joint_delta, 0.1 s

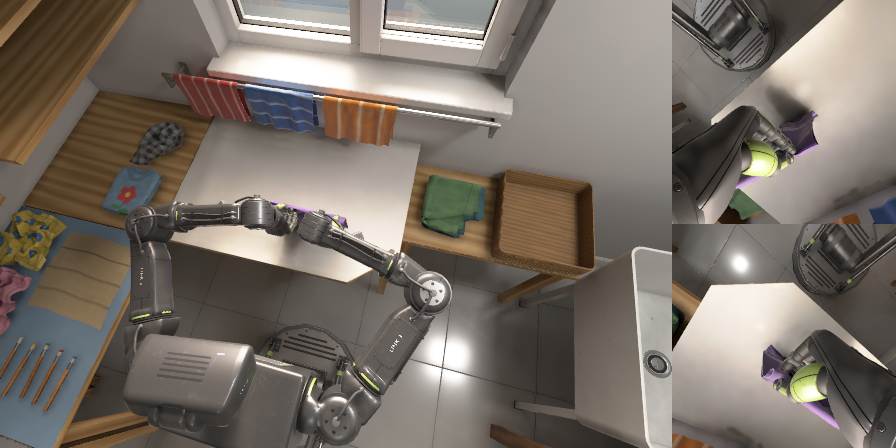R joints 99 28 -84 106 81 -93 -103, 510 -87 980, 83 0 -55, -55 1 -83, 0, tips 13 37 125, 20 51 126, 3 49 125, -13 47 122, -28 49 109. L joints 101 26 -82 104 83 -96 -103, 506 77 1005, 84 0 -55, 55 0 84, 0, tips 14 -41 124, 22 -49 125, 2 -48 126, -13 -47 122, -28 -49 109. Torso joints 330. Base. Camera 148 -242 1887, 36 16 -92, 25 -97 -7

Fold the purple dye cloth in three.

R490506500525513497521500t506529487i500483493m501494497r500500500l500500500 L501509486528520510523501t505473488i497515493m502508496r500500500l500500500 T499 B500500500
